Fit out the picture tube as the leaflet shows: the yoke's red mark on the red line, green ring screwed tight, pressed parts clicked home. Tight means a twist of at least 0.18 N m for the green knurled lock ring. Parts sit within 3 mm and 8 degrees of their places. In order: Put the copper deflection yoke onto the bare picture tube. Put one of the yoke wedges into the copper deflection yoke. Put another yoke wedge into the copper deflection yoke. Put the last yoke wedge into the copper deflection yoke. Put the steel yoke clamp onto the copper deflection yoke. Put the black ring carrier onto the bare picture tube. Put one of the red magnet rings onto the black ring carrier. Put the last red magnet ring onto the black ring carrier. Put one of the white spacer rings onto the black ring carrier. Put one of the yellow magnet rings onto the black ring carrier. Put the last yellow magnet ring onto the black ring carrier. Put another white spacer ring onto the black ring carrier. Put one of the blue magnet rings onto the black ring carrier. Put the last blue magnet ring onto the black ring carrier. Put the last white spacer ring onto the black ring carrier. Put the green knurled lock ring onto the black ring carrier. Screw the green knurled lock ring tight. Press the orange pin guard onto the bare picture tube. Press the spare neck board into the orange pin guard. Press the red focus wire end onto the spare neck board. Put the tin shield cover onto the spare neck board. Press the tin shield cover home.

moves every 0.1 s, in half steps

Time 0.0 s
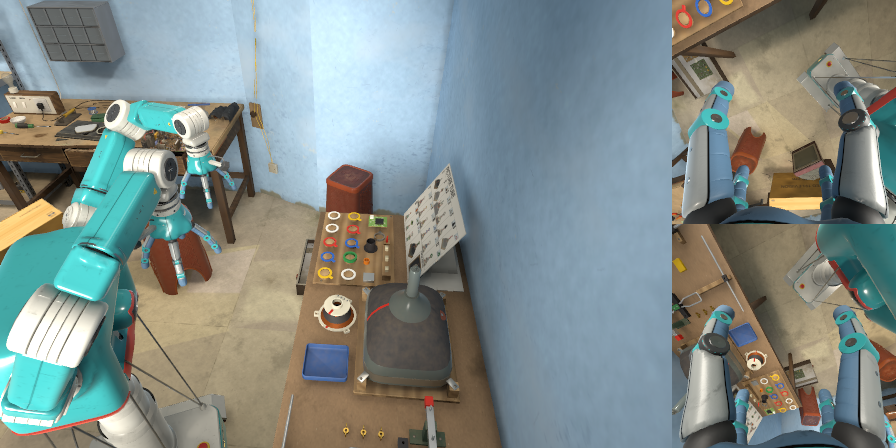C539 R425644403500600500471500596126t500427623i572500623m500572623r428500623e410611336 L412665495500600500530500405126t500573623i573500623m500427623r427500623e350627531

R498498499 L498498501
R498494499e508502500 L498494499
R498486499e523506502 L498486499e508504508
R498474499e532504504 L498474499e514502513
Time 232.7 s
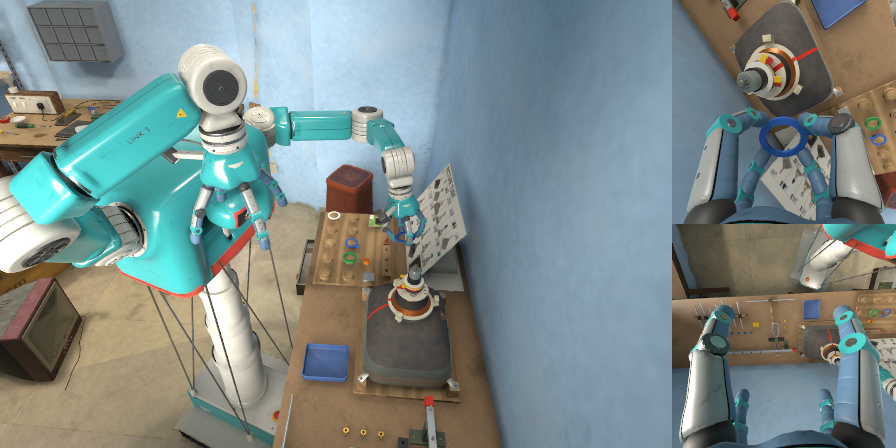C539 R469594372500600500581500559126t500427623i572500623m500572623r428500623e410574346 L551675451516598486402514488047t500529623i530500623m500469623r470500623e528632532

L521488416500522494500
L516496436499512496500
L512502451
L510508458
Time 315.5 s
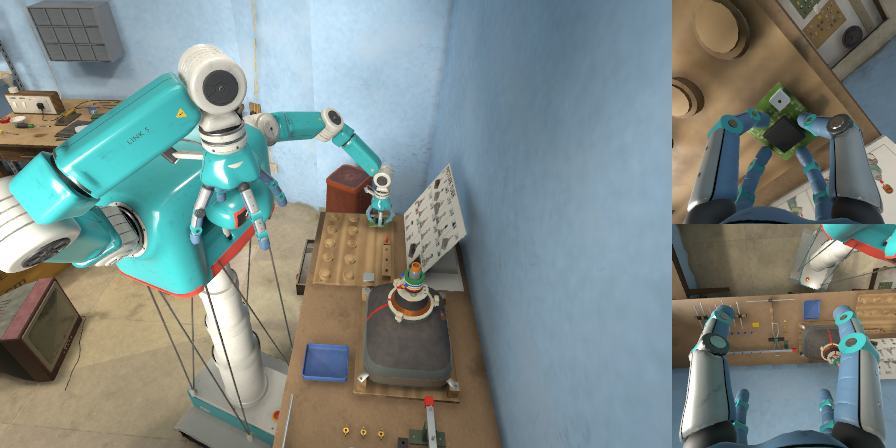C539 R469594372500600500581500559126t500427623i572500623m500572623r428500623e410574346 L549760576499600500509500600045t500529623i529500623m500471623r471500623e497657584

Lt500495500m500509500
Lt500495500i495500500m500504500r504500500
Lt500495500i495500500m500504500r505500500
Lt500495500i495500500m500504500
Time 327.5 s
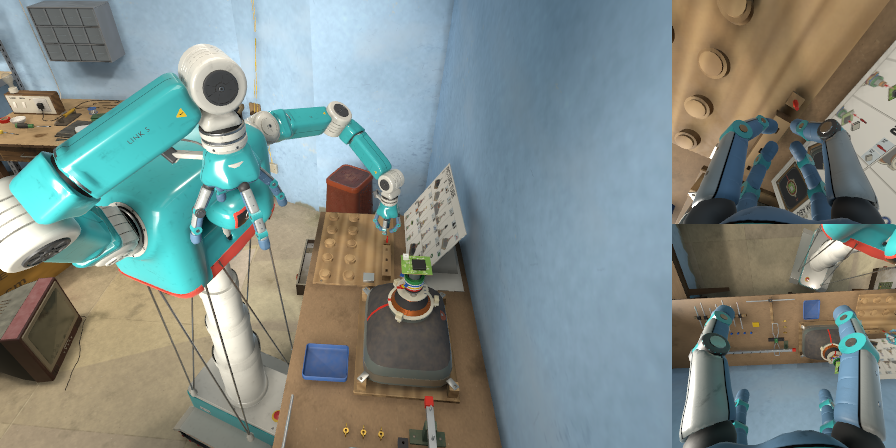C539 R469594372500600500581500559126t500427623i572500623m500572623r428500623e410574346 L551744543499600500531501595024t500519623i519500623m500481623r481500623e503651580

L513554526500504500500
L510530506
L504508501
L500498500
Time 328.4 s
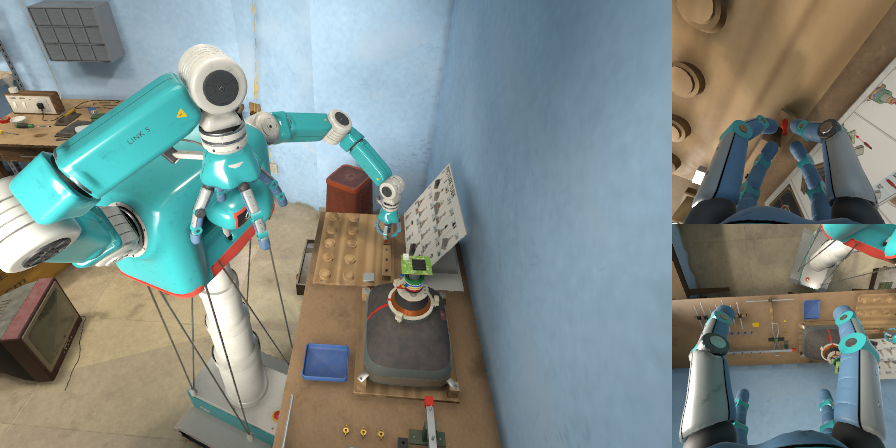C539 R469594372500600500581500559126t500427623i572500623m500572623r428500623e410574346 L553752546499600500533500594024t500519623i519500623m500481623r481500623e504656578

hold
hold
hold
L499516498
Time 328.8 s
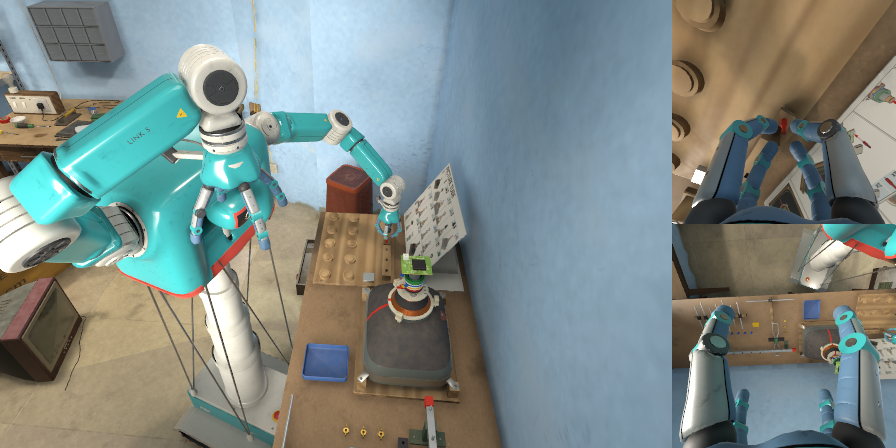C539 R469594372500600500581500559126t500427623i572500623m500572623r428500623e410574346 L554753546499600500533500594024t500519623i519500623m500481623r481500623e504656577

L501532496
L499532496
L500524500
L498514501
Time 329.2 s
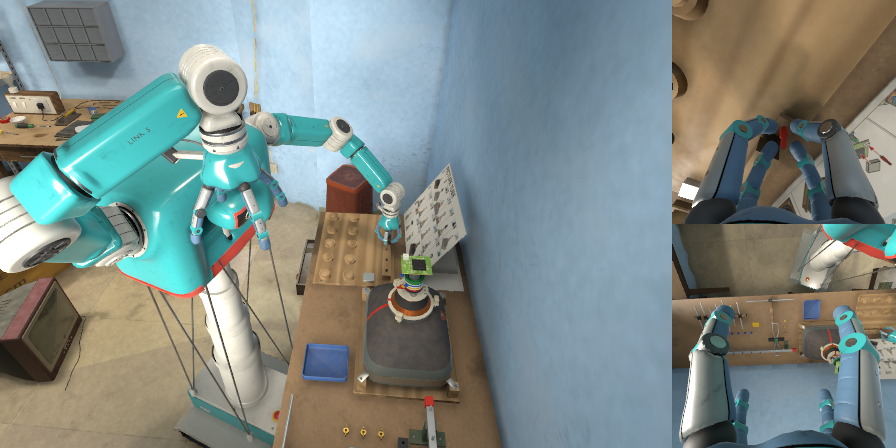C539 R469594372500600500581500559126t500427623i572500623m500572623r428500623e410574346 L554759545499600500533501594024t500519623i519500623m500482623r481500623e504661574

hold
hold
Lt500496500i496500500m500503500r504500500
Lt500495500i495500500m500504500r505500500
Lt500495500i495500500
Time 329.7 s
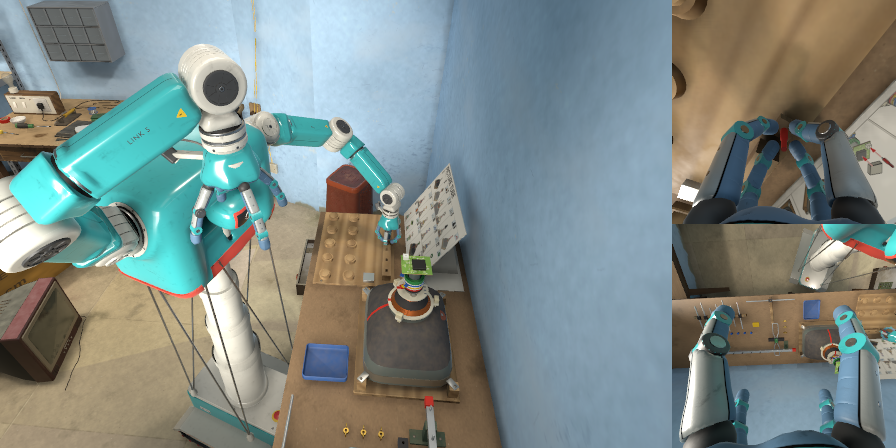C539 R469594372500600500581500559126t500427623i572500623m500572623r428500623e410574346 L554760545499600500533501594019t500516623i516500623m500484623r484500623e504662574

Lt500495500i495500500m500504500r505500500
Lt500495500i495500500m500504500r505500500
Lt500495500i495500500m500504500r505500500
Lt500495500i494500500m500504500r505500500
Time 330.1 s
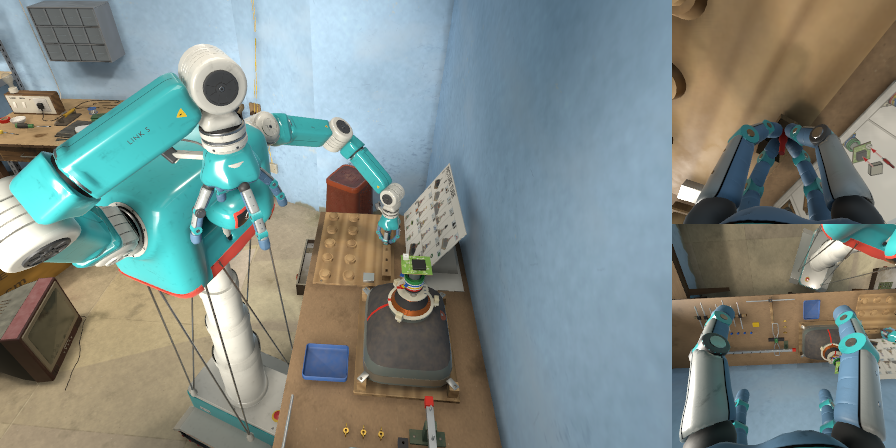C539 R469594372500600500581500559126t500427623i572500623m500572623r428500623e410574346 L554760545499600500533500594009t500510623i511500624m500488623r489500623e504662574

Lt500498500i494500500m500505501r506500500
Lt500500499i499500499m500503500r506500499
Lt500496497i493500496m500505497r505500497
Lt500491495i487500492m500510493r511500493
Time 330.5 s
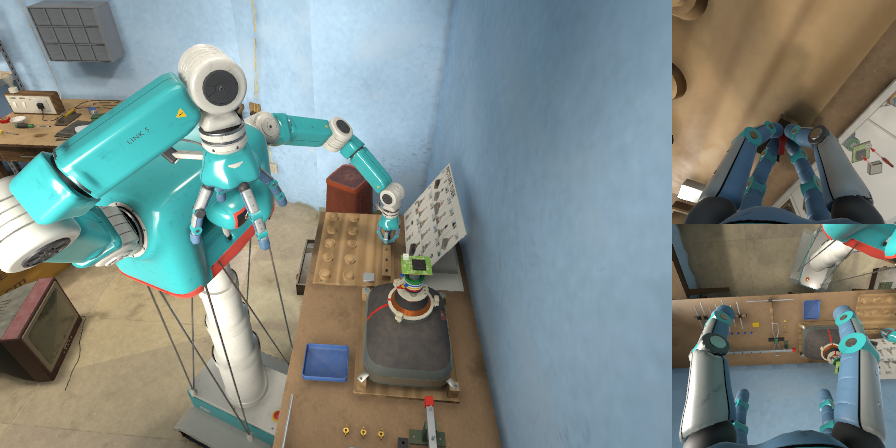C539 R469594372500600500581500559126t500427623i572500623m500572623r428500623e410574346 L554760545499600500533500594007t500510623i511500624m500490624r491500624e504662574

Lt500490495i485500492m500511493r512500492
hold
hold
L500476500500504500500t500492496
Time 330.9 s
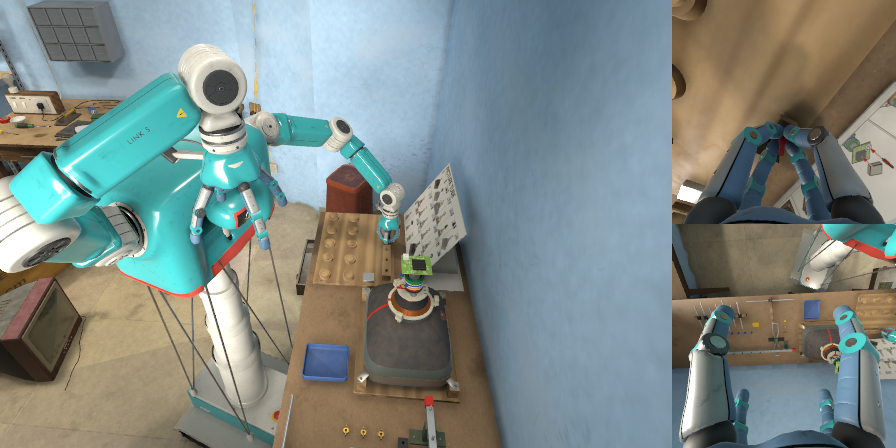C539 R469594372500600500581500559126t500427623i572500623m500572623r428500623e410574346 L554760545499600500533500594004t500508623i509500624m500490623r492500623e504662574

L499448498500512500500r511500494
L499420490500528500500
L498400478500544500500
L497398451498552501500
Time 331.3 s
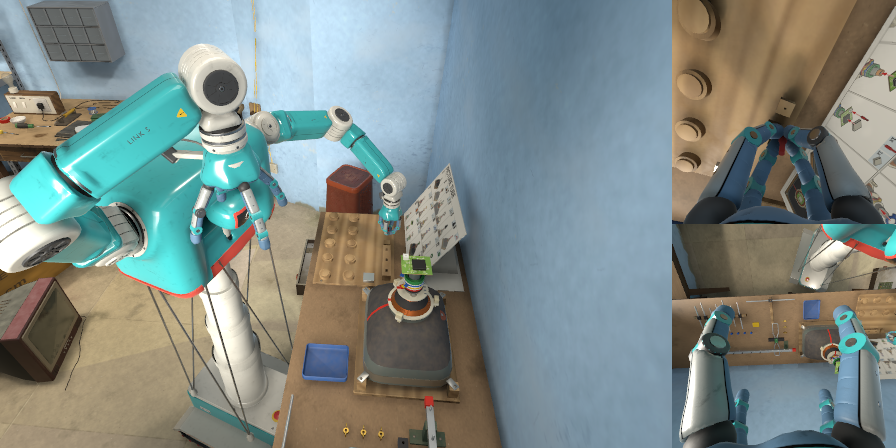C539 R469594372500600500581500559126t500427623i572500623m500572623r428500623e410574346 L554744543499600500552500586004t500508623i509500624m500490623r492500623e504651579

L497404424498554501500
L497406410500554500500
L497408410500554500500
L496410412501554502500m501510494
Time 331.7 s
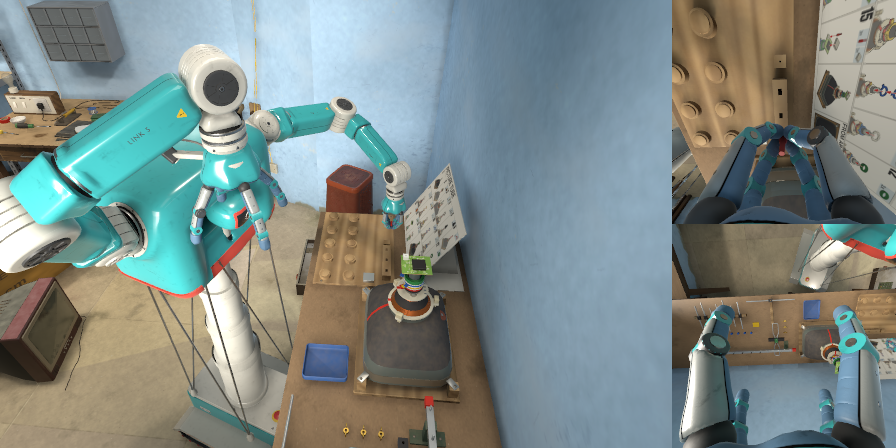C539 R469594372500600500581500559126t500427623i572500623m500572623r428500623e410574346 L553723524500600500582500557004t500508623i509500624m500490623r492500623e509644576

L496408412499554502500m501510494
L495408410498554501500e534472458
L495408410500554500500
L495408410500554500500
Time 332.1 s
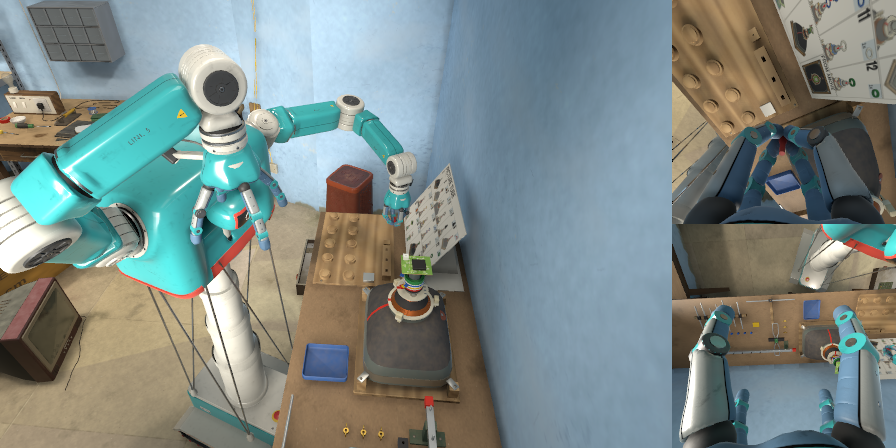C539 R469594372500600500581500559126t500427623i572500623m500572623r428500623e410574346 L552704505499600500598501519004t500508623i509500624m500490622r492500623e516638567

L497408410498554501500
L498410412498554501500
L495408410500554500500
L495410408500554500500
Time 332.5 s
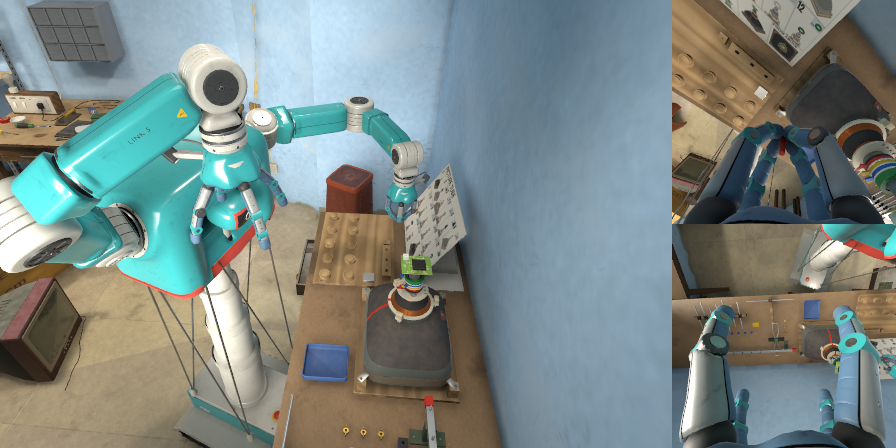C539 R469594372500600500581500559126t500427623i572500623m500572623r428500623e410574346 L551684485499600500597501477004t500508623i509500624m500490622r492500623e524633552

L496416406498556501500
L495436396498556501500
L495458388500554500500
L494480392500548500500
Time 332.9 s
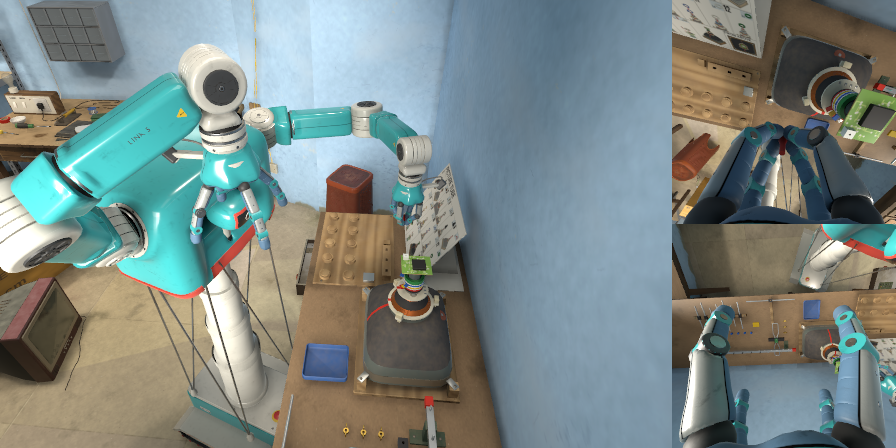C539 R469594372500600500581500559126t500427623i572500623m500572623r428500623e410574346 L551670461499600500579501439004t500508623i509500624m500490622r492500623e528628529

L494494405499538498500
L496500420498524499500
L496502439498510501500
L496512460i486501492m501510494r511501493
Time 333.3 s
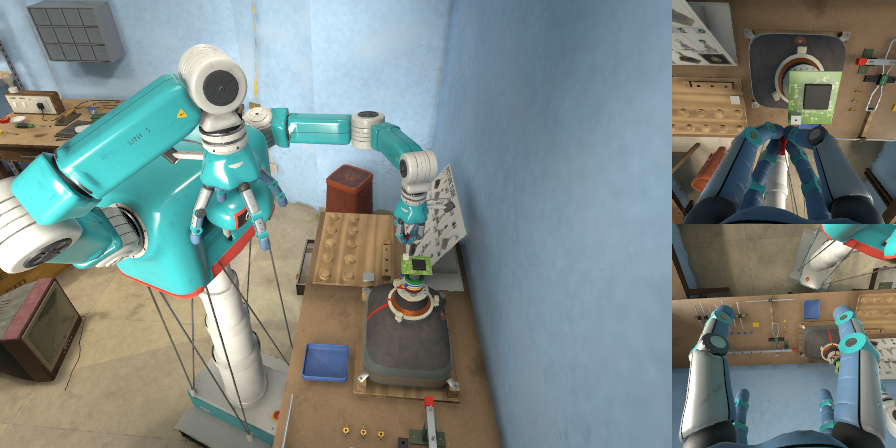C539 R469594372500600500581500559126t500427623i572500623m500572623r428500623e410574346 L550670443499600500565501424004t500508623i509500624m500490622r492500623e527627511

L498520478i486501492m501510494r511501493
L500514492499500498500i486501492m501510494r511501493
Li486501492m501510495r511501494
Li486501492m501510495r511501494
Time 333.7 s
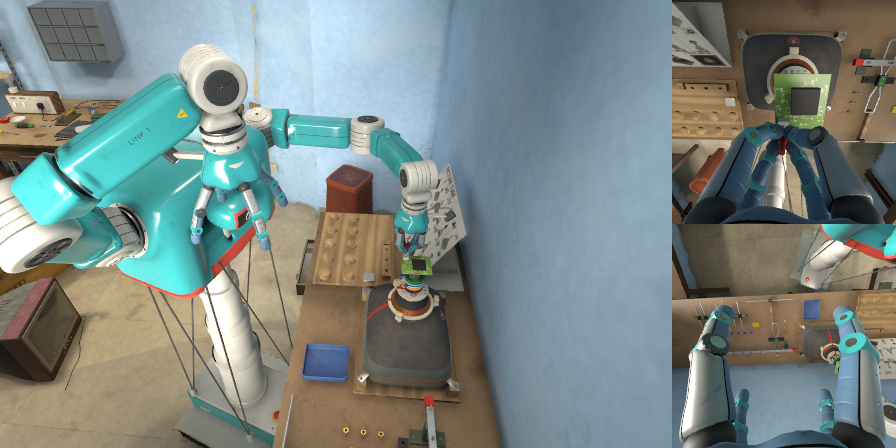C539 R469594372500600500581500559126t500427623i572500623m500572623r428500623e410574346 L550673440499600500565500424004t500508623i509500624m500490622r492500623e526629508

Li486501492m501510495r511501494
Li486501492m502511495r511501494
L498498501i486501492m502511495r511501494
L496498501i486501492m502511495r511501494
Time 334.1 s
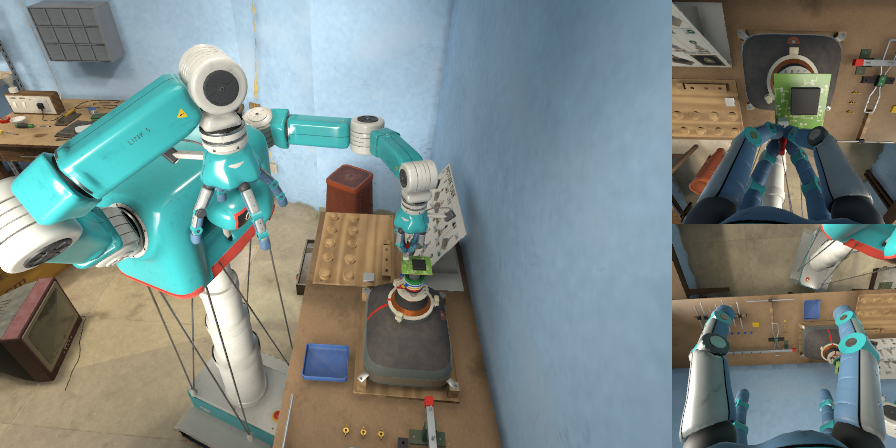C539 R469594372500600500581500559126t500427623i572500623m500572623r428500623e410574346 L550673440499600500565500424004t500508623i509500624m500490623r492500623e526629508

Li486501492m502511494r511501494
Li486501492m502511494r511501494
Li486501492m502511494r511501494
Lt500493496i486501492m502511494r511501494
Li486501492m502511494r511501494
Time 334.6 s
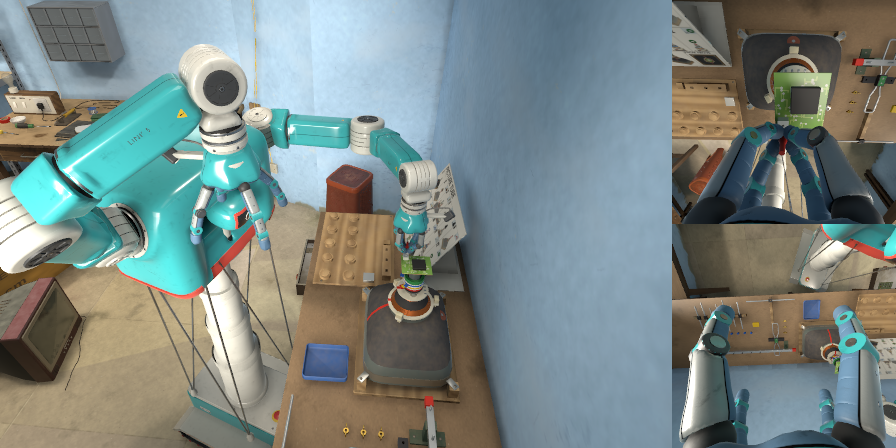C539 R469594372500600500581500559126t500427623i572500623m500572623r428500623e410574346 L550673440499600500565500424004t500508623i509500624m500490623r492500623e526629508

L498500501501500502500i486501492m502511494r511501494
L498504501502500506500i486501492m502510494r511501494
L499506498502500508500i486501492m502510494r511501494
L499506498i486501492m502510494r511501494
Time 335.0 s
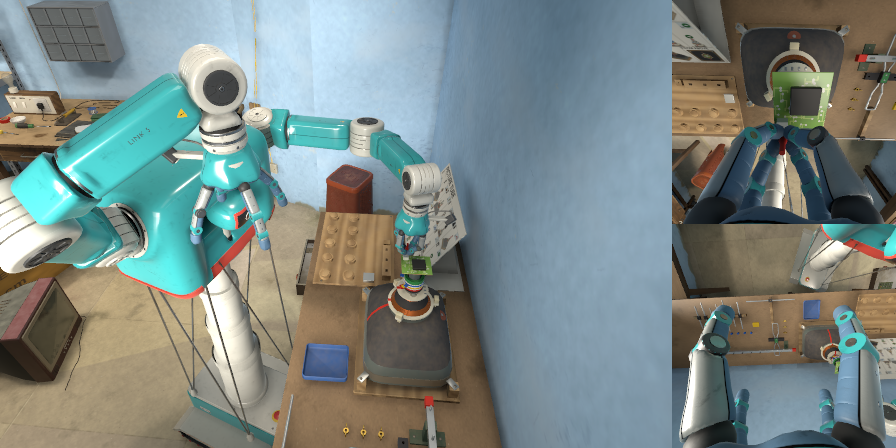C539 R469594372500600500581500559126t500427623i572500623m500572623r428500623e410574346 L550674440495600501565504424004t500508623i509500624m500490622r492500623e526629507

L500506500501500502500m502510494r511501494
L499506502i486501492m502510495r511501494
L499506502i486501491m502510494r511501494
L498508501i486501492m502510495r511501494
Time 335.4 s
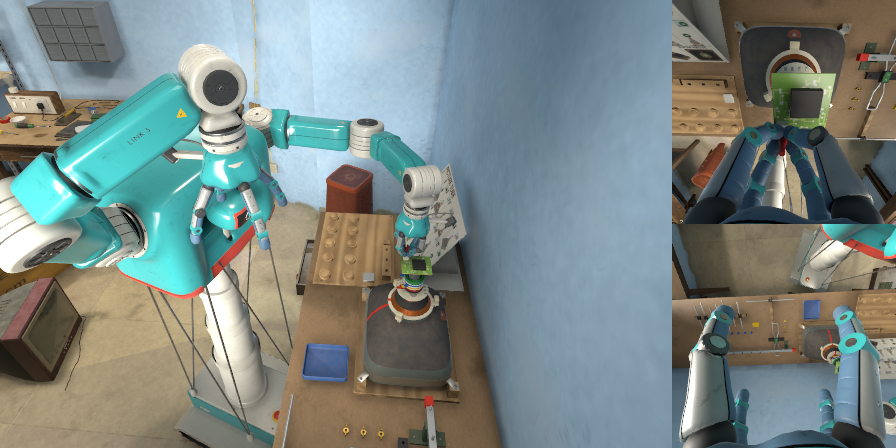C539 R469594372500600500581500559126t500427623i572500623m500572623r428500623e410574346 L550676440495600501565504424004t500508623i509500623m500490622r492500623e526630507

L498498501t501492495i484501490m502513493r513501492
Lt501491496i483501490m502514493r514501492
Li483501490m502514493r514501492
Li483501490m502514493r514501492
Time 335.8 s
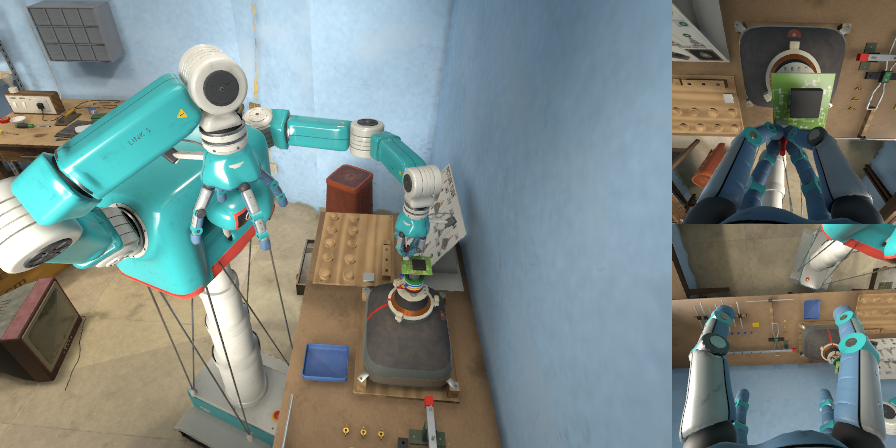C539 R469594372500600500581500559126t500427623i572500623m500572623r428500623e410574346 L550675440495600501565504424004t500508623i509500623m500490622r492500623e526630506

Lt501491495i483501490m502514492r514501492
Li483501490m502514492r514501492
Lt501490494i482501489m502515491r515501491
L499498502i482501489m502515491r516501491
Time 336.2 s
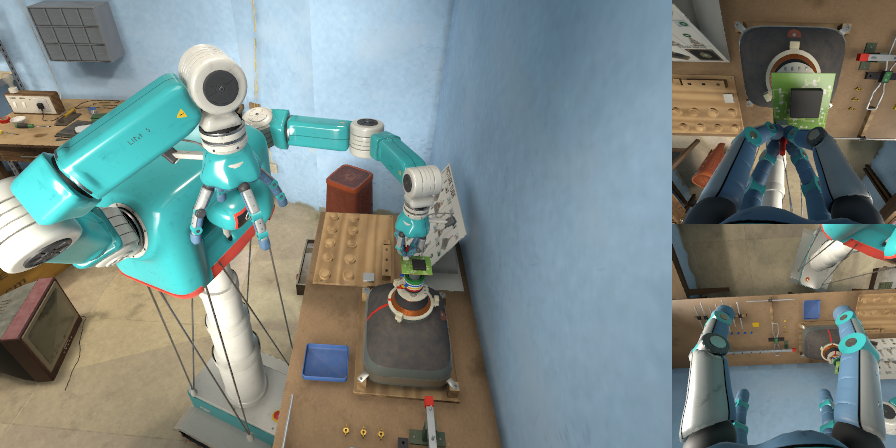C539 R469594372500600500581500559126t500427623i572500623m500572623r428500623e410574346 L550675440495600501565504424004t500508623i509500623m500491622r492500623e526630506

Lt501490494i482501489m502515491r516501491
L501500502t501492495i485501491m502512493r512501493
L500502500t501493496i486501492m502510494r510501494
L498504501i486501492m502510494r510501494
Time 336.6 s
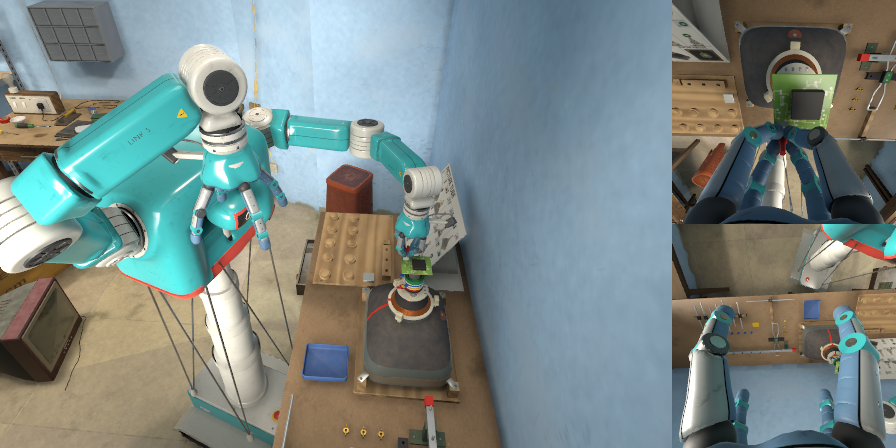C539 R469594372500600500581500559126t500427623i572500623m500572623r428500623e410574346 L550676440495600501565504424004t500508623i509500623m500490622r492500623e526630507

L498504501i486501492m502511494r511501494
L498502501i486501492m502511494r511501494
Li486501492m502511494r511501494
Li485501491m502512493r512501493
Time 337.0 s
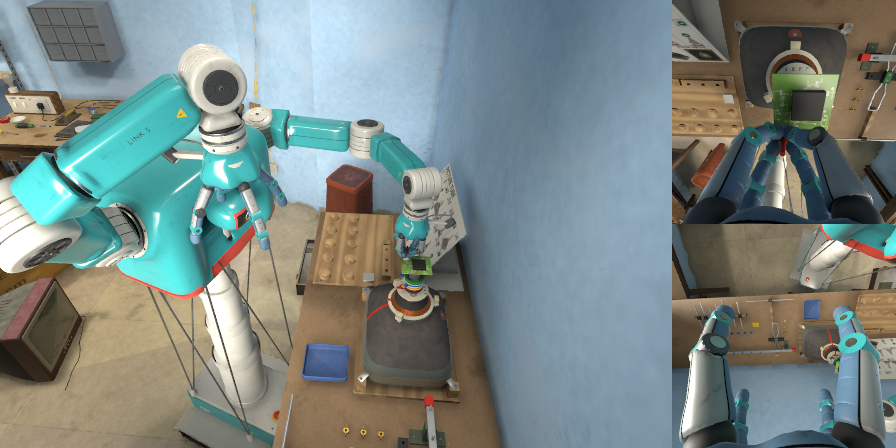C539 R469594372500600500581500559126t500427623i572500623m500572623r428500623e410574346 L550677440495600501565504424004t500508623i509500623m500490622r492500623e526631507

Lt501491495i483501490m502514492r514501492
Lt501489494i481501488m502516490r517501490
Lt501481486i470501476m502527479r528501478
Lt501472477i461500460m501537464r537500463
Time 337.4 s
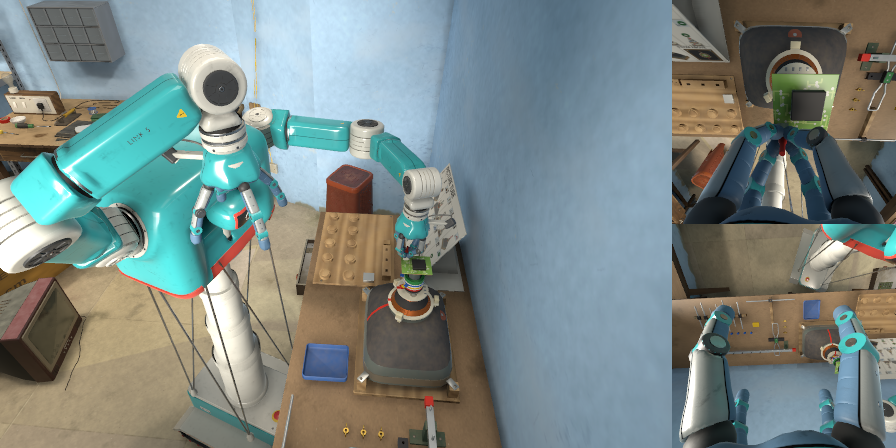C539 R469594372500600500581500559126t500427623i572500623m500572623r428500623e410574346 L550677440495600501565504424003t500507622i509500623m500491622r493500622e526631507

L498502501t501473477m501537464
L498506501t501479484i466500470m502531474r530500474
L498510501t501479484m502532473
L498516501t501476482i463500465m502535469r533500470
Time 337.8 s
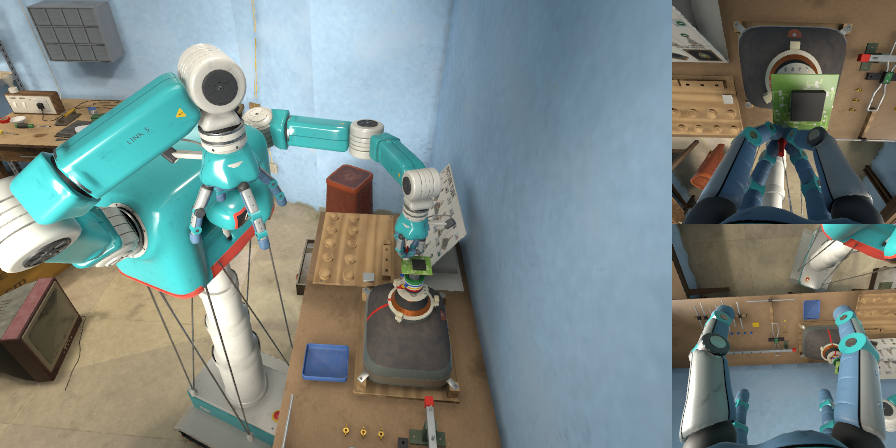C539 R468594372500600500581500559126t500427623i572500623m500572623r428500623e410574346 L550677440495600501565504424002t500506622i509500623m500491622r493500622e526631507

L499522502t501474478i460500459m501537464r536500464
L499526502t501474478m501537463
L498528501t500473477i461500461m500537464r536500463
Lt500473476
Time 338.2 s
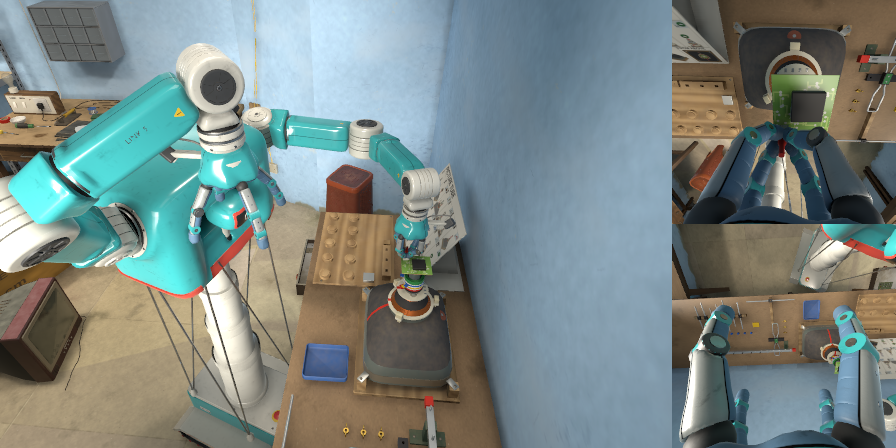C539 R468594372500600500581500559126t500427623i572500623m500572623r428500623e410574346 L550678440496600500565503424002t500506622i508500622m500491621r493500622e526631507

hold
hold
L498510501
L498494501
L498492501
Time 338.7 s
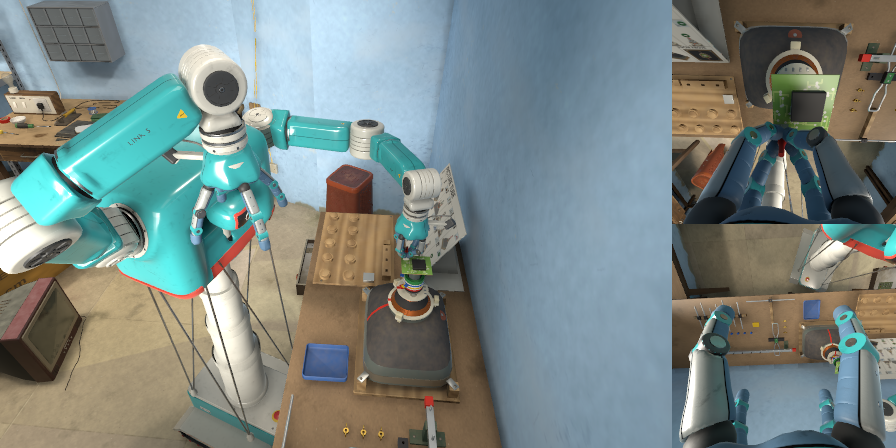C539 R469594371500600500581500559126t500427623i572500623m500572623r428500623e410574346 L550677440495600501565504424002t500506621i508500622m500490622r493500622e526631507

hold
hold
Lt500485490i476500484m500523485r522500484
Lt500499500i499500500m500501500r501500500
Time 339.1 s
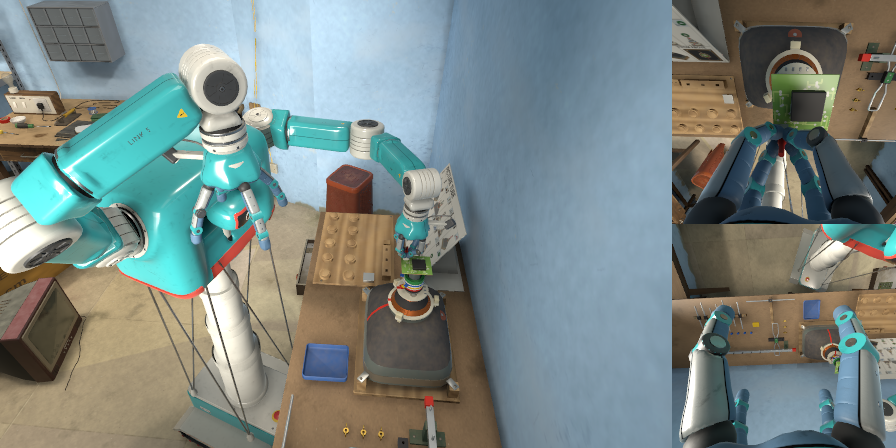C539 R469594372500600500581500559126t500427623i572500623m500572623r428500623e410574346 L550677440495600501565504424003t500506622i509500623m500490622r493500622e526631507

Lt500502500i501500500m500499500r499500500
Lt500502499i502500499m500498499r498500499
Lt500501499m500499499r499500499
Li500500499
L498486501t500507500i507500500m500493500r492500500
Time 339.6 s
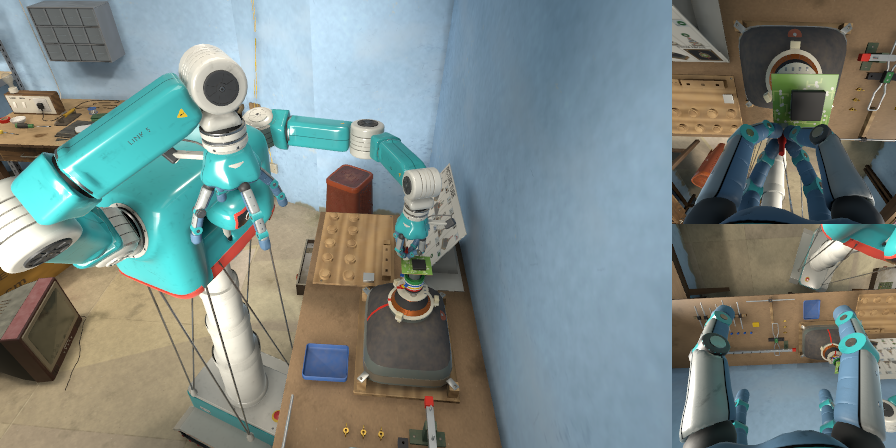C539 R469594372500600500581500559126t500427623i572500623m500572623r428500623e410574346 L550677440495600501565504424008t500509622i512500623m500487622r490500622e526631507

L498468501t500508501m500492501
L499456502t500508501m500493501r492500501
L499454502m500498501
L498464501
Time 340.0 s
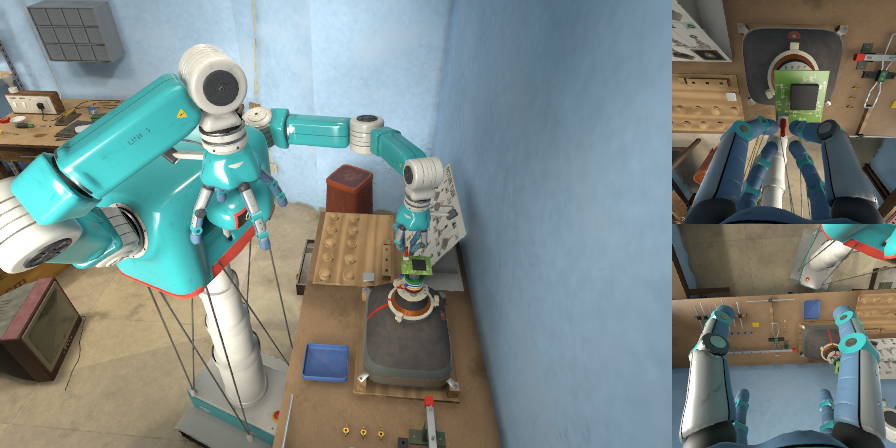C539 R469594372500600500581500559126t500427623i572500623m500572623r428500623e410574346 L550669440495600501565504424023t500517623i518500623m500481623r483500623e526627506

Lt500501500
hold
hold
Lt500503501i504500502m500497501r495500502
Lt500516505i517500504m500484504r483500504
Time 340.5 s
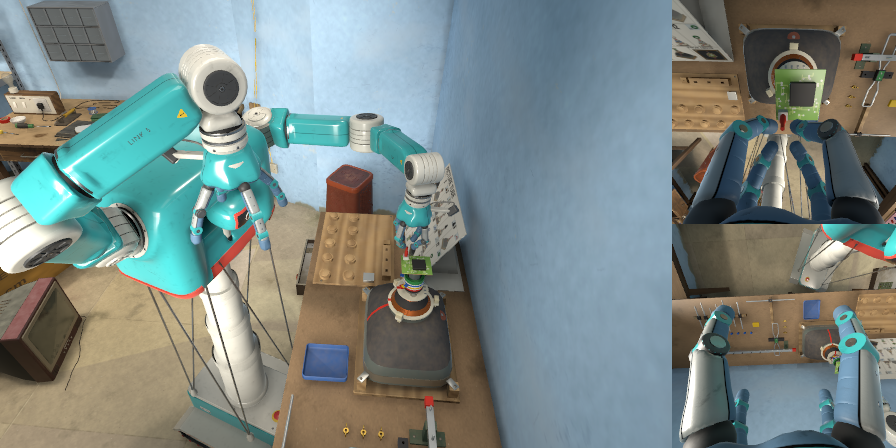C539 R469594372500600500581500559126t500427623i572500623m500572623r428500623e410574346 L550667440495600501565504424024t500519623i519500623m500481623r481500623e526626506

Lt500535505i552500501m500465504r448500501
Lt500545501i569500488m500453500r431500488
Lt500540496i561500482m500458496r440500482
Lr464500482
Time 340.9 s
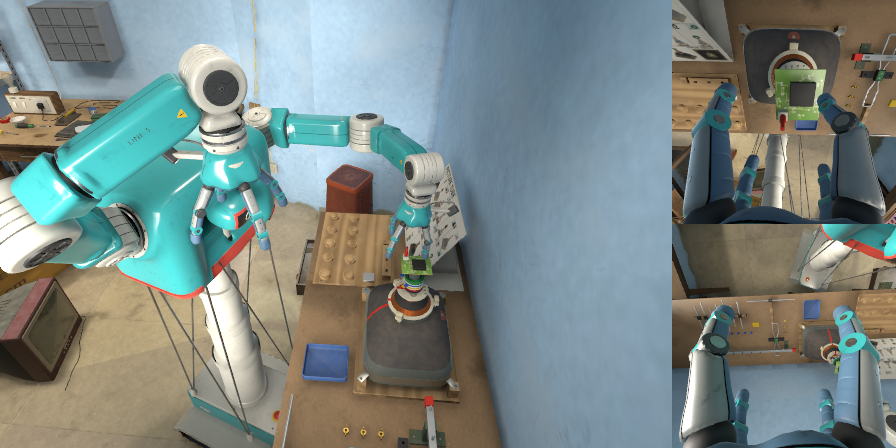C539 R469594372500600500581500559126t500427623i572500623m500572623r428500623e410574346 L550667440495600501565504424109t500562627i579500620m500440627r420500620e526626506

hold
Li507500494r492500494
hold
L496496518500504500500t500491500m500508500
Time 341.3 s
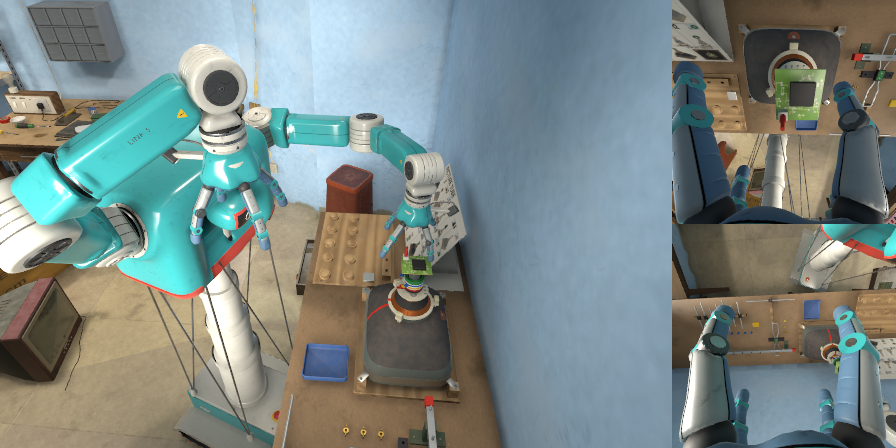C539 R469594372500600500581500559126t500427623i572500623m500572623r428500623e410574346 L550667440495600501565504424126t500572623i595500609m500427623r404500609e526626506

L494496549499510502500t500488500m500512500
L492504581499518502500t500489500m500512500
L487520607499526502500t500492499m500511499
L482546606499530502500t500494500m500511500
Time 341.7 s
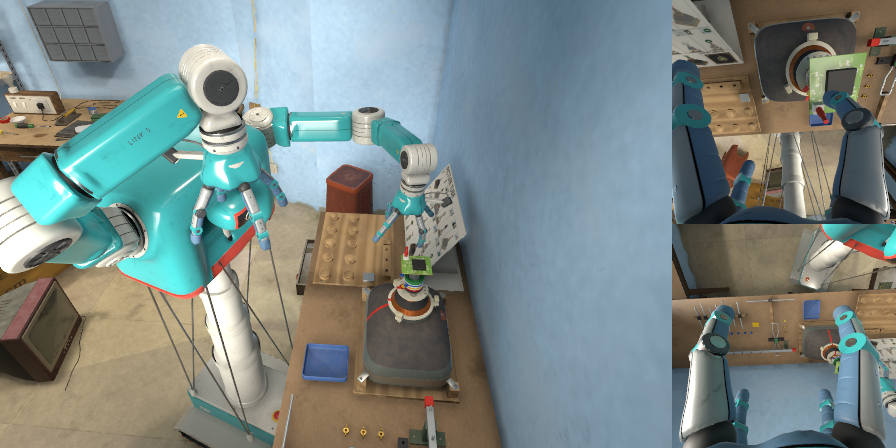C539 R469594372500600500581500559126t500427623i572500623m500572623r428500623e410574346 L548670456494600501554504416106t500560624i596500608m500441623r403500608e528628523

L480582588499532502500t500495500m500512500
L479604572497530503500t500495500m500512500
L480612565497530505500t500493500m500512500
L480612565499530502500t500492500m500512500
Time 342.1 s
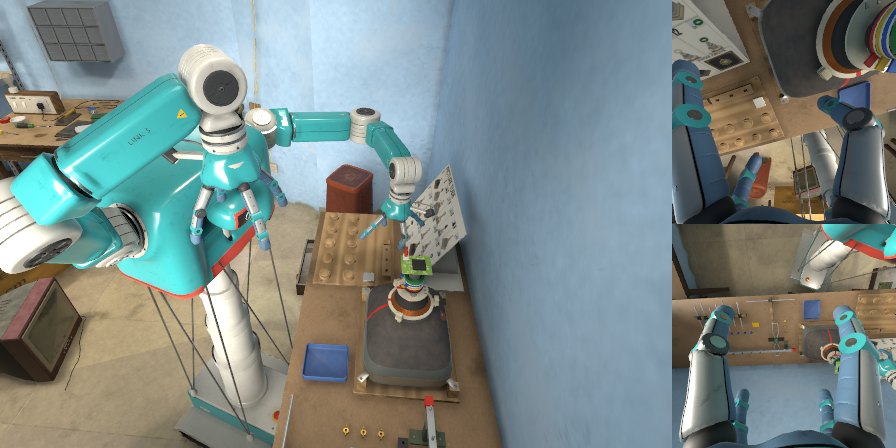C539 R469594372500600500581500559126t500427623i572500623m500572623r428500623e410574346 L544691473492600501533503406085t500553624i596500608m500454623r403500608e526639542

L478612566499530502500t500492500m500512500
L478612566497530503500t500492500m500511500
L478612566497530503500t500493500m500505500
L480612565497530503500t500491500m500504500
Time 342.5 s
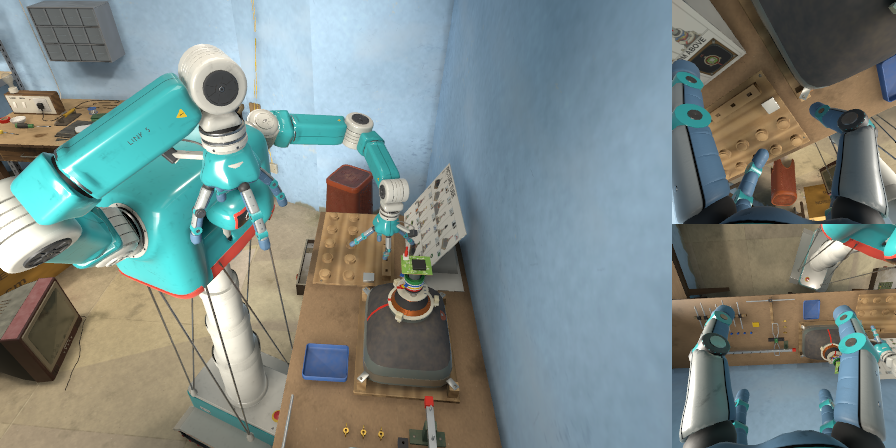C539 R469594372500600500581500559126t500427623i572500623m500572623r428500623e410574346 L540717488490599501510502401064t500543624i596500608m500466623r403500608e521649554

L482612565497528503500t500488500
L483614554496522501500t500492498i499500502m500514496r501500501
L488620532498514501500t500497500i500500501m500501500
L493608514500508500500t500493498m500508498
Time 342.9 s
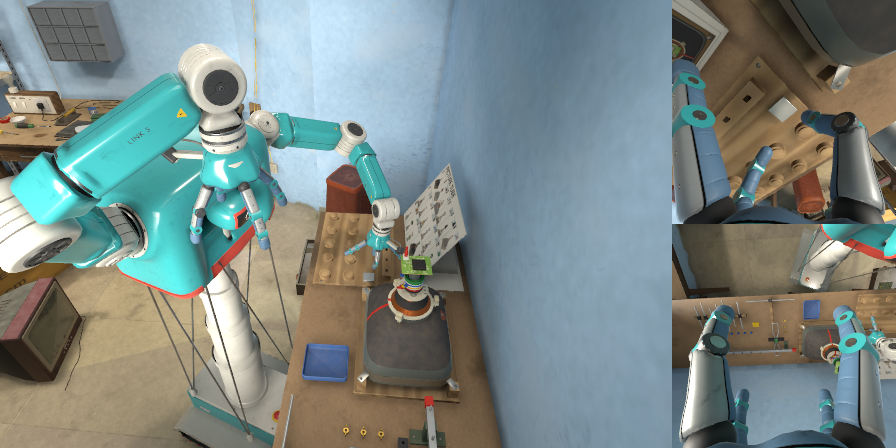C539 R469594372500600500581500559126t500427623i572500623m500572623r428500623e410574346 L536743499489599501494500400046t500533623i596500608m500474622r404500609e515660559

L497584505t500498501m500495502
L499552502t500499500m500496501r500500499
L498520501
hold
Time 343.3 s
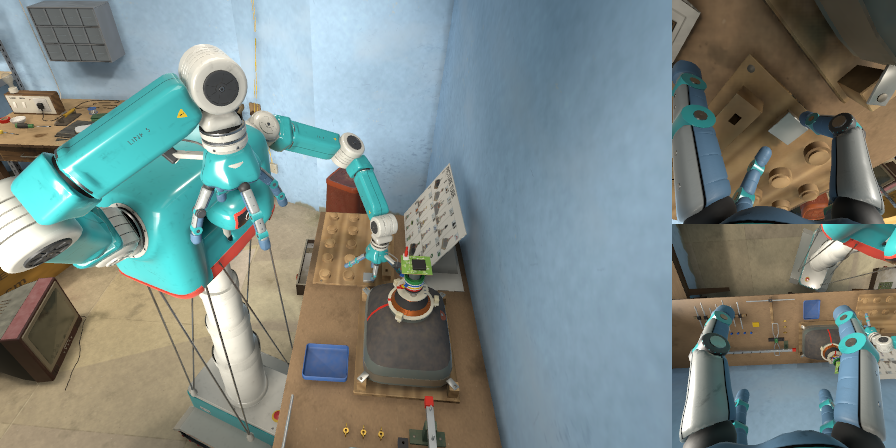C539 R469594372500600500581500559126t500427623i572500623m500572623r428500623e410574346 L536756500489599501492500400049t500532623i596500609m500470623r406500610e514667555

hold
Lr498500498
L500496500r498500498
Lr498500498
L502494499r498500498
Lr496500496
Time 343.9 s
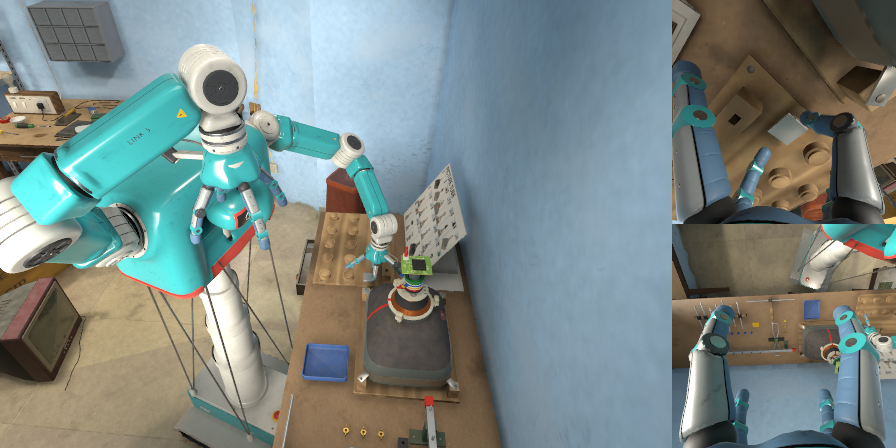C539 R469594372500600500581500559126t500427623i572500623m500572623r428500623e410574346 L536756499489599501492500400050t500532623i596500609m500469623r408500613e514667555

hold
hold
L498500501
L496504501
L497508503499500498500
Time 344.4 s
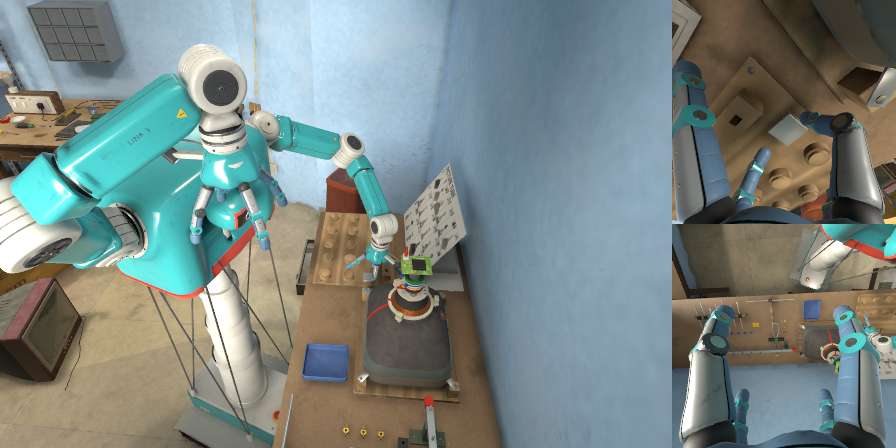C539 R469594372500600500581500559126t500427623i572500623m500572623r428500623e410574346 L536756499489599501492500400050t500532623i596500609m500469623r408500612e514667555

L497510503
L497508503499502498500
L497508503499502498500
L497508503499500496500
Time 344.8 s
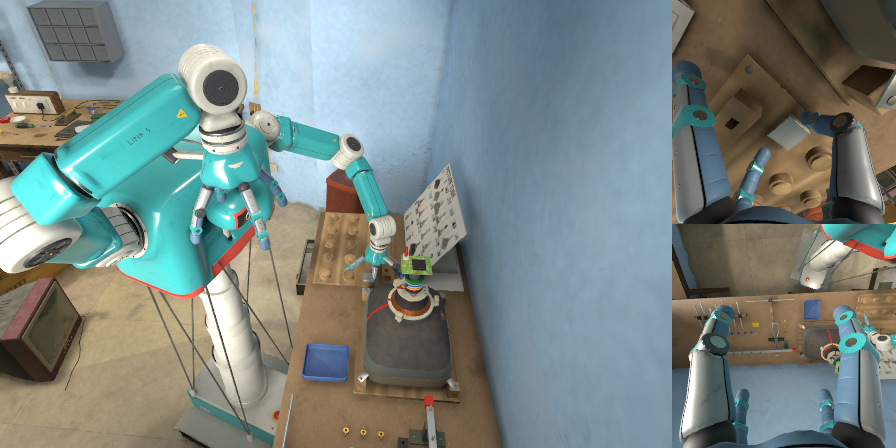C539 R469594372500600500581500559126t500427623i572500623m500572623r428500623e410574346 L536759500490600501491500400050t500532623i596500609m500469623r408500612e513668555

L497508503
L497508503
L497510503
L499510502
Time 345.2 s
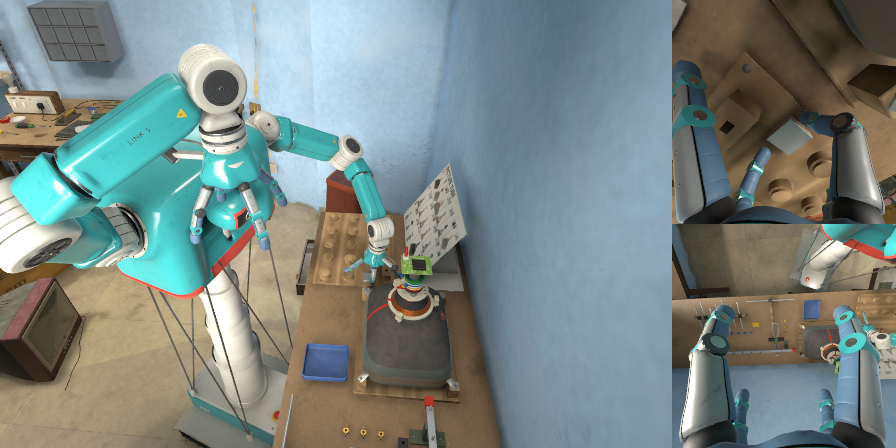C539 R469594372500600500581500559126t500427623i572500623m500572623r428500623e410574346 L536762500492600500492500400050t500532623i596500609m500469623r408500612e512670555

L498508501499502498500
L498506501
L498502501
hold
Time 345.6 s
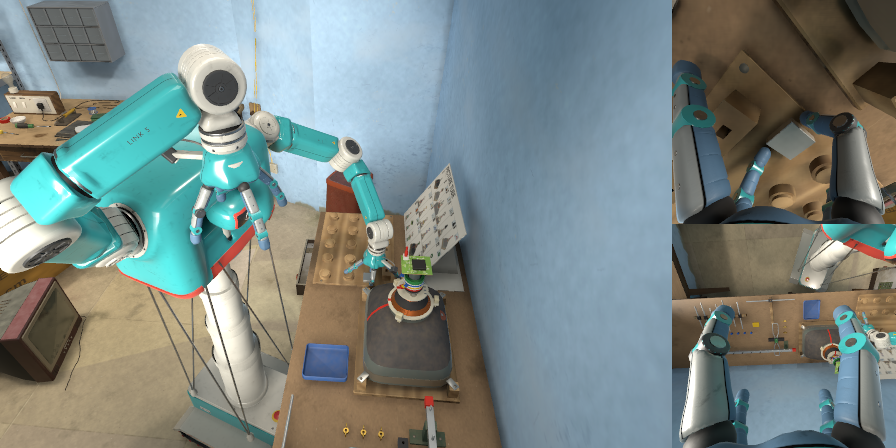C539 R469594372500600500581500559126t500427623i572500623m500572623r428500623e410574346 L535763500492600500491500400050t500532623i596500609m500469623r408500612e512670555

Lt500495500m500505500
hold
hold
L499500498500500500500t500495500m500505500
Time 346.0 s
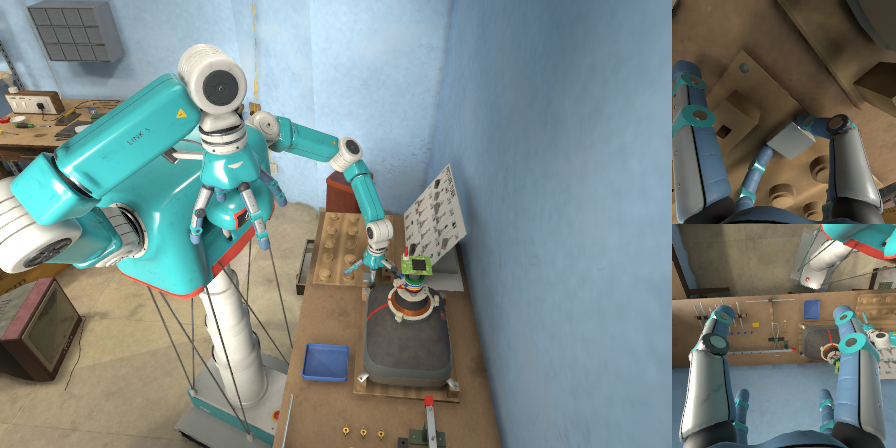C539 R469594372500600500581500559126t500427623i572500623m500572623r428500623e410574346 L535763501492600500491500400042t500527623i596500609m500472623r408500612e512670555

Lm500505500
Lt500496500
L499500502t500498499m500504499
Lt500494498i497500502m500509497r498500498
Lt500492497i495500504m500512496r501500501
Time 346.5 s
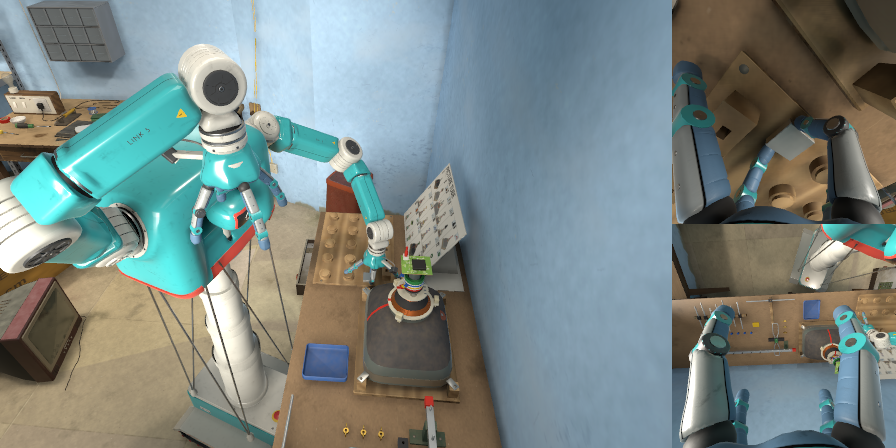C539 R469594372500600500581500559126t500427623i572500623m500572623r428500623e410574346 L536763500492600500491500400035t500524623i594500610m500475623r408500613e512670555

Li495500504m500511496r504500503
Lt500492497i495500504m500511496r504500503
Li495500504r504500503
Li494500504r505500503
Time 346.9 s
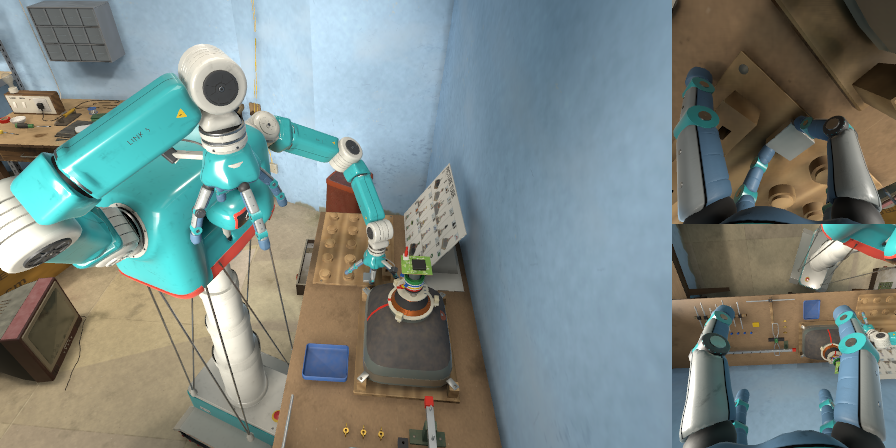C539 R469594372500600500581500559126t500427623i572500623m500572623r428500623e410574346 L535763500492600500491500400034t500524623i589500615m500476623r411500615e512671555

Lt500494498i497500502m500508497r503500502
Lt500498499i501500499m500502499r501500500
Lt500501500i504500497m500499500r499500499
Lt500503500m500498500r499500500
